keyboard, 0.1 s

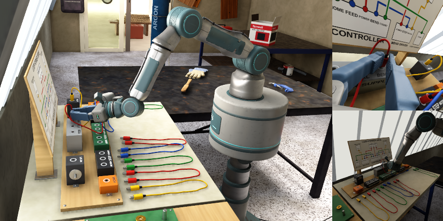R -333 540 1217, -96 23 17, 16 -6 99, 10. Base. Camera 655, 3 38 92, 100 -7 0

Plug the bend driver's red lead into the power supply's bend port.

> f2 x10
